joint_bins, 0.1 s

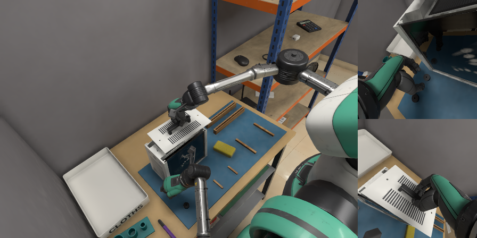R joints 96 18 -93 86 -120 76 -108, 561 24 282, -2 0 -100, 100 0 -2, 13, tips 16 33 124, 21 61 125, 4 60 125, -13 58 121, -28 59 109. L joints 17 28 -39 110 -5 -95 89, 456 176 69, 9 -10 -99, -68 -74 1, 36, tips 15 -22 125, 24 -73 126, 6 -73 126, -10 -40 66, -21 -39 60. Torso joints 345. Base. Camera 67 414 957, 54 -43 -72, -69 -71 -10

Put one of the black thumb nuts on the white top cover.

126 124 127 124 127 127 129 0 128 128 128 128 128 128 128 128 128 128 128 128 128 128 128 128 128 128 128 128 128 128 95 128 128 128 128 128 128 128 128 128 128 128 128 128 128 128 128 128 128 128
